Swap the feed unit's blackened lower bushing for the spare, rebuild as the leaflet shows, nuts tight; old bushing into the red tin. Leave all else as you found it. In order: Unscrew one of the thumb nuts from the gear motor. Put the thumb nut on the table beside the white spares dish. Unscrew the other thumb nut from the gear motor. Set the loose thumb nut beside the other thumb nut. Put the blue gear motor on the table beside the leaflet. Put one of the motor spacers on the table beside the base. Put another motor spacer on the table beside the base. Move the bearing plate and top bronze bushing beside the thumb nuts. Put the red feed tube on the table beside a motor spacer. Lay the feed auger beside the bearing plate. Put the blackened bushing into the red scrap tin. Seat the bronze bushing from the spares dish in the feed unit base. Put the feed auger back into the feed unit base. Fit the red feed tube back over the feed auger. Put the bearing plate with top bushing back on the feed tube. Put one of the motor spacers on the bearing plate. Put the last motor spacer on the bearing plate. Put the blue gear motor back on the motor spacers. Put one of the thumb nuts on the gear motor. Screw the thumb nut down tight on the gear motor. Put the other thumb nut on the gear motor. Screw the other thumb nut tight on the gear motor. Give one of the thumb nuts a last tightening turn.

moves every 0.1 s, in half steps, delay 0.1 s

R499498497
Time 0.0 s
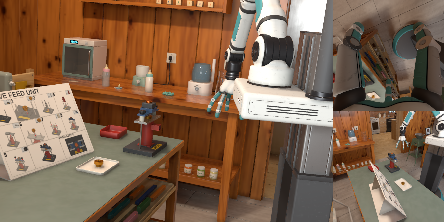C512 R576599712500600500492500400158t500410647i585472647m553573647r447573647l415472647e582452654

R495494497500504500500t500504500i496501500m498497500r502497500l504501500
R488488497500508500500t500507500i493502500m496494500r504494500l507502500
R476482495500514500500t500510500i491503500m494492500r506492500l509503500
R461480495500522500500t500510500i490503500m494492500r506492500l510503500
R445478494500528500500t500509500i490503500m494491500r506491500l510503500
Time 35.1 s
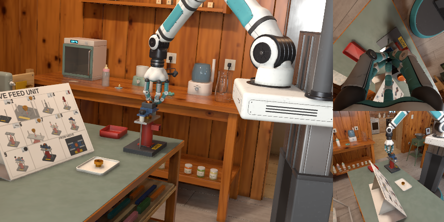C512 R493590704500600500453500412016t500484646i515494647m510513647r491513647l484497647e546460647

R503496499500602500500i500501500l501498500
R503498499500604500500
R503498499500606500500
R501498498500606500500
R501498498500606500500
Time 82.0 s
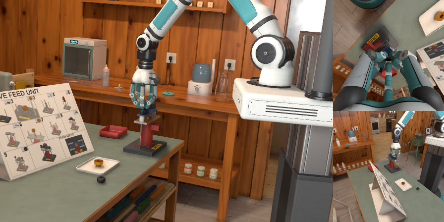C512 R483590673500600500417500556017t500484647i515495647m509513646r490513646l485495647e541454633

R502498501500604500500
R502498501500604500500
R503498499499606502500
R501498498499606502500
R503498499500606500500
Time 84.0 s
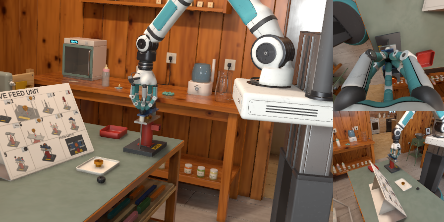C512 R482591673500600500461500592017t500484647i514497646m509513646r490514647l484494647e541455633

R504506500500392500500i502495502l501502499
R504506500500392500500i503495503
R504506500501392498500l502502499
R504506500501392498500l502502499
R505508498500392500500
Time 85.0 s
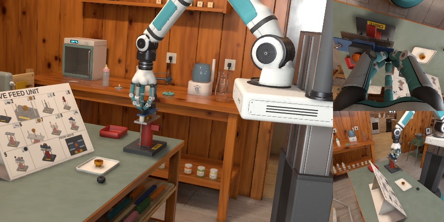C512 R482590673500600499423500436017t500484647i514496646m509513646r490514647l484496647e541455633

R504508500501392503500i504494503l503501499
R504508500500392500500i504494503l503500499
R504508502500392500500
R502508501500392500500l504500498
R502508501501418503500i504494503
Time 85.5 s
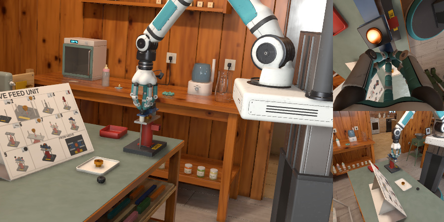C512 R482590673501600500511500401017t500484647i515496646m509513646r490514647l484496647e541455633

R502508501499462502500
R502508501500490500500
Ri504493503
hold
R504508500499498502500m501500500l502499499
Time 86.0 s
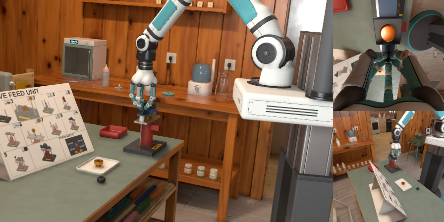C512 R482590673500600500527500404017t500484647i516496647m509513646r490514647l485496646e541455633

R504504500t500496500i508492503m503503500r498503500l498498499
R502498501t500493500i512490502m505506500r496506500l494497499
R502494501t500490500i517490502m506508500r494508500l489496499
Rt500493500i507500499l491497501
R504502500i501504498
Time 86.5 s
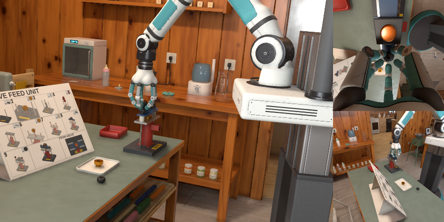C512 R482590673500600500527500404034t500475647i529486649m515520646r485520646l477492645e541454633

R503512499i497505498l498500501
R502516501i497503499
R500514500i498502499
R503510499
R503504499i499500500
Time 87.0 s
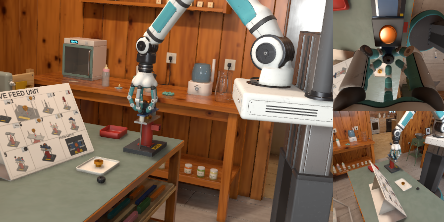C512 R482593673500600500527500404037t500474647i525493646m516521646r484522647l475492646e540456634

hold
Rt500502500i499500500m499499500r501499500l501500500
Rt500506500i496501500m497496500r503496500l504502500
Rt500509500i492502500m495493500r505493500l508503500
Rt500511500i490502500m493491500r507491500l510503500
Rt500502500i491502500l509503500
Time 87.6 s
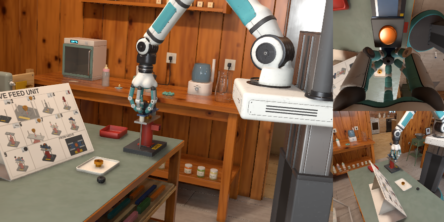C512 R482593674500600500527500404026t500480648i519494647m512517647r488517647l480494647e540456634

Rt500506496i493502495m495494495r505494495l507502495
Rt500512491i486504489m490487488r510487488l515504489
Rt500517489i481507485m487483484r513483484l520506484
Rt500515491i482506488m488484487r512484487l520506487
Rm488485489
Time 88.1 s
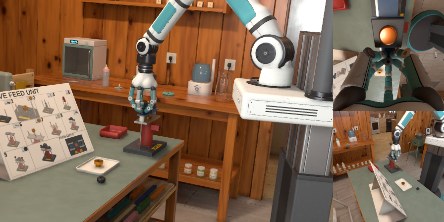C512 R482594674500600500527500404023t500481646i518494645m512515645r488516645l481494645e540456634

Ri483506490r511484489l519505489
hold
hold
R503494499
R503490499
hold
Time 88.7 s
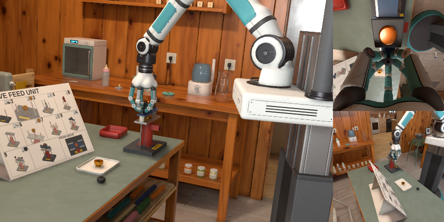C512 R482593673500600500527500404023t500481646i518494645m512515645r488516645l481494645e540456634

hold
hold
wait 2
R501490498
R501480498
R499476493500504500500
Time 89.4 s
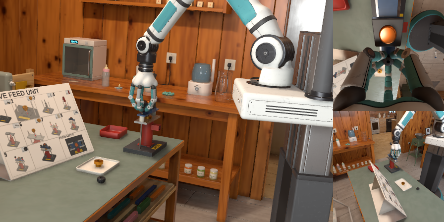C512 R482591673500600500527500404023t500481646i518494645m512515645r488516645l481494645e541455633

R493480486500508500500
R485490471500514500500
R474502457500522500500
R466510442500528500500i483505490m487486489r512485489l520504488
R461516433500534500500
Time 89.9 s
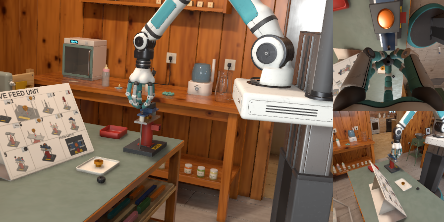C512 R477590664500600500511500401023t500481646i518494645m512515645r488516645l481494645e539454628

R459520427500536500500
R459520427499538502500
R459522427499538502500
R459524427500538500500
R459526427500536500500
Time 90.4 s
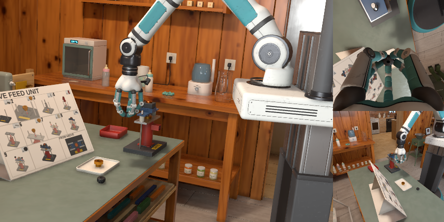C512 R466595647500600500480500402023t500481646i518494645m511515645r488516645l481494645e530458621

R460526430499536502500
R460526430497538501500
R460526430497538501500
R460528430499536502500
R460530430500536500500
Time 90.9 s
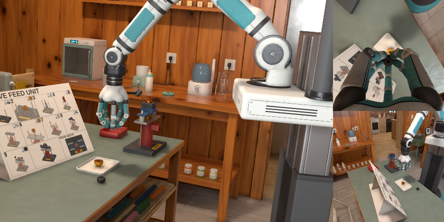C512 R455603627500600500448500415023t500481646i518494645m511515645r488516645l481494645e521466613

R459530432500538500500
R459532432499538502500
R461532433499538502500
R463534434499536502500
R463536434499536502500
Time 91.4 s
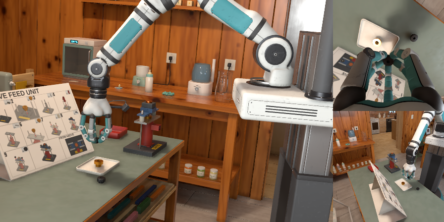C512 R443612609500600500421500438023t500481646i518494645m511515645r488516645l481494645e512476603

R462538435499538502500
R461540437499538502500
R465542439499536502500
R469544445498534499500
R473542454497530501500
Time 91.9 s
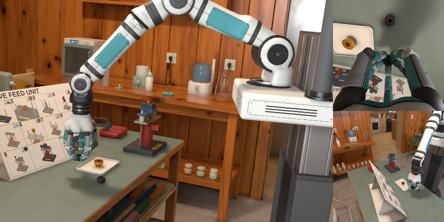C512 R432625590501600500404501471023t500481646i518495645m511515645r488516645l481494645e505491595

R482538469499524502500
R490530480499518502500
R496522489499512502500t499515491i484504491m488486490l520505488
R498516495499508502500
R499510497500506500500
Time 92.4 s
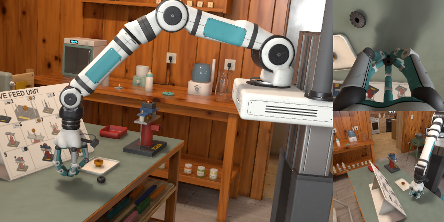C512 R428633584500600500401500487023t500481646i518494645m511516645r488516645l481494645e503500592

R502506501500504500500
hold
hold
R502498501
hold
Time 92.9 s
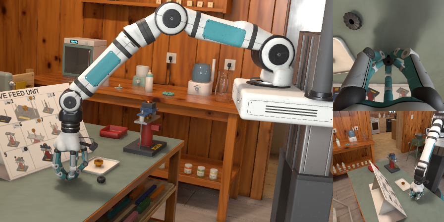C512 R428634584500600500401500489023t500481646i518494645m511516645r488516645l481494645e502501591

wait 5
R503496504
R502496505
hold
hold
R502498501
hold
R503504499
R504510500
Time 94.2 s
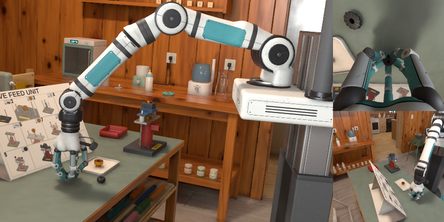C512 R428634584500600500401500489023t500481646i518494645m511516645r488516645l481494645e502502592

R504512500
R502508501
R502506501
R502504501t499512494i488503494m491489493r509489493l516504492
Rt500504498i496501498m497496498r503496498l506501497
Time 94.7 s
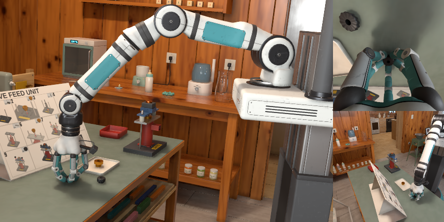C512 R428637584500600500401500489023t500481646i518494645m512516645r488516645l481494645e502504591

Rt500499500i501500500m500501500r499500500l499500500
hold
Rt500499500m500500499r500500499
Ri501500500m500500499r500501500l500500499
Rt500498500i502499500m501501500r499501500l499499500
Rm501502500r499501500
Rl499499500
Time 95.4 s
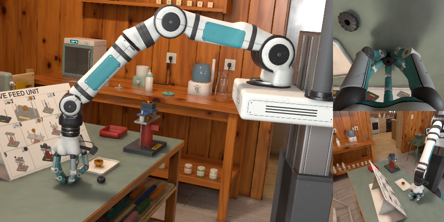C512 R428637584500600500401500489029t500478646i521493645m513518645r486518646l479493645e502504591

Rm500501500
Rt500499500i501500500m501501500r500501500l499500500
Rt500498500i502499501m501501501r500501501l499500501
Rr500502501l498500501
Ri502499501m501501501
hold
R502496501r499501500
R502488501
R503478504t500498500i502499500m501502500r498502500l498499500
R504468506t500494500i506498500m503505500r497504500l494498500
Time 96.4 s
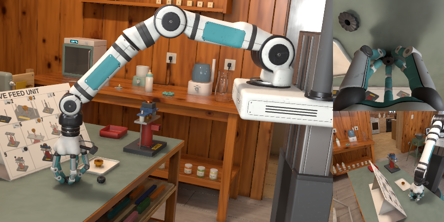C512 R428636584500600500401500489034t500475646i524492646m515520646r485521646l476493646e502502591

R508464511500502500500t500491500i509497500m505508500r495507500l491497500
R515458525500504500500t500489500i511497500m507509500r494509500l489496500
R526454543500506500500t500489500i511497500m507510500r493510500l489496500
R536448564500508500500t500490500i510497500m506508500r494508500l490497500
R544442576500510500500
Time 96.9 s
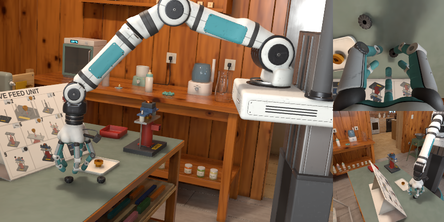C512 R432626590499600500400499492060t500461646i536488646m522531646r478531646l464488646e506489596

R546440584500510500500
R548440585501512498500
R550442586501512498500r499501500
R549444588501510498500
R549444588501510498500
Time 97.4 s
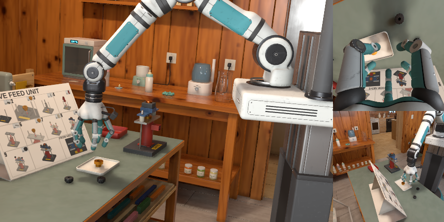C512 R445610613499600500400499502070t500457646i541487646m525534646r475534646l459487646e516471608

R549446588500512500500
R551446588500512500500
R551448588501510498500
R551450588501510498500
R551452588501510498500
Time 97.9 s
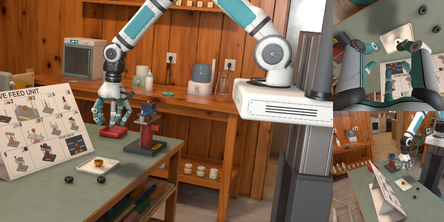C512 R459595639499600500401499513070t500457646i541487646m525534646r475535646l459487646e528459618

R550452590500512500500
R552454591500512500500
R552458591501510498500
R554462592501510498500
R553464594501510498500
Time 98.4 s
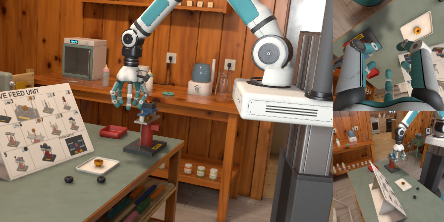C512 R471584661500600500402500522070t500457646i541487646m525534646r475535646l459487646e540453627

R553470594501512498500
R551482588500510500500
R548494580500510500500
R536508564503508499500
R526520543503506499500
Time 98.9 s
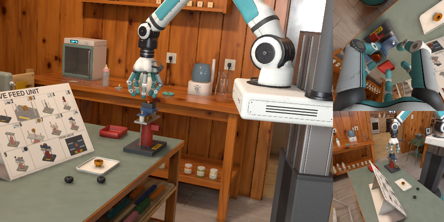C512 R485579684500600499405500532070t500457646i541487646m525534646r475535646l459487646e546453635

R516524523
R508520511500502500500
R504514502
R502510501502502501500
hold
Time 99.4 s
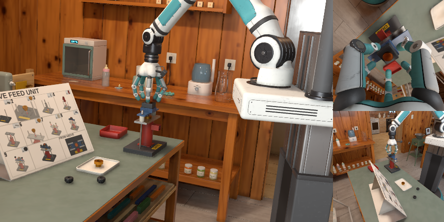C512 R487585689500600500406500534070t500457646i541487646m525534646r475535646l459487646e545455639

hold
hold
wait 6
R502498496
hold
hold
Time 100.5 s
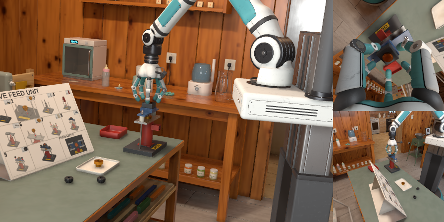C512 R487586689500600500406500534070t500457646i541487646m525534646r475535646l459487646e545455638

hold
R503510499
R501520498
R501522498
R500518500
R503514499
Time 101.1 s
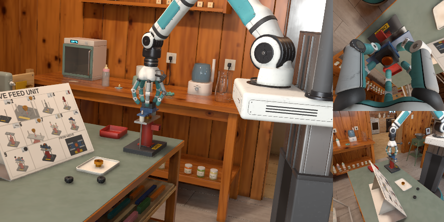C512 R487590689500600500406500534070t500457646i541487646m525534646r475535646l459487646e543457640

R503508499
R503504499
hold
R501498498
Rt500501500i499500500m499499500r501499500l501500500
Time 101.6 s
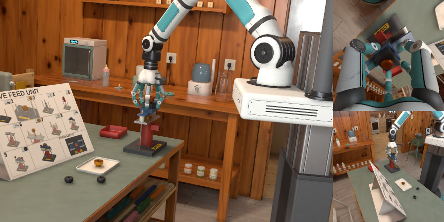C512 R487592689500600500406500534070t500457646i541487646m525534646r475535646l459487646e542458640

Rt500504500i495501500m497496500r503496500l504501500
Rt500508500i492502500m495493500r505493500l508502500
Rt500510500i490503500m494491500r506491500l510503500
Rt500511500i489504500m493491500r507491500l511503500
Rt500511500i489504500m493490500r507490500l511504500
Rt500501500i495502500m499499500r501499500l505502500
